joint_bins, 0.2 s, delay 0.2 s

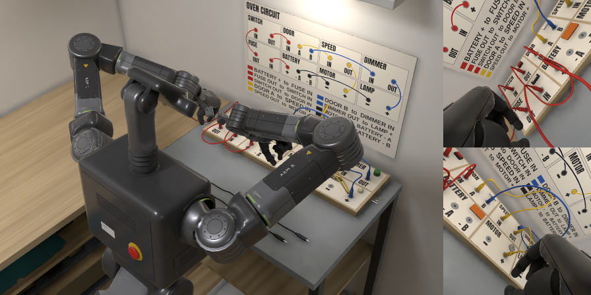R joints 118 19 -106 116 68 -91 93, 452 -56 144, 1 -27 -96, 100 -1 2, 5, tips 15 33 124, 16 61 126, 6 43 74, -10 40 66, -21 39 59. L joints 130 52 -123 125 65 -71 63, 465 243 134, -2 28 -96, -99 14 6, 5, tips 15 -32 124, 16 -60 126, 6 -44 74, -10 -40 66, -22 -39 59. Torso joints 225. Base. Camera -477 -747 1186, 54 53 -65, 67 -74 -5

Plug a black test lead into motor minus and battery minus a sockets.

129 130 110 133 120 118 120 11 128 128 128 128 128 128 128 128 128 128 128 128 128 128 128 116 111 128 130 113 99 141 14 128 128 128 128 128 128 128 128 128 128 128 128 128 128 128 127 128 128 128
